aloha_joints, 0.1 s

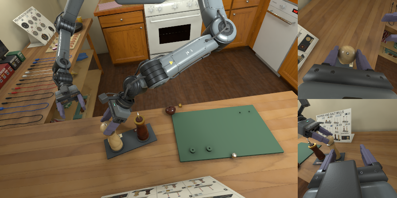R joints 15 43 -41 87 -9 15 38, 580 -171 186, 70 69 -18, 70 -71 0, 78. L joints 47 26 -64 79 -37 -21 -123, 612 6 176, 45 -55 -70, -78 -63 0, 54. Torso joints 699. Base. Camera 898 328 686, -64 -28 -71, -29 95 -11
[0.827, 0.450, -1.115, 1.386, -0.648, -0.363, -2.150, 0.58, 0.258, 0.743, -0.719, 1.516, -0.149, 0.266, 0.670, 0.83, 0.699, 0.000, 0.000, 0.000]

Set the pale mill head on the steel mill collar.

[0.823, 0.447, -1.120, 1.374, -0.636, -0.357, -2.160, 0.47, 0.258, 0.743, -0.719, 1.516, -0.150, 0.267, 0.670, 0.83, 0.699, 0.000, 0.000, 0.000]
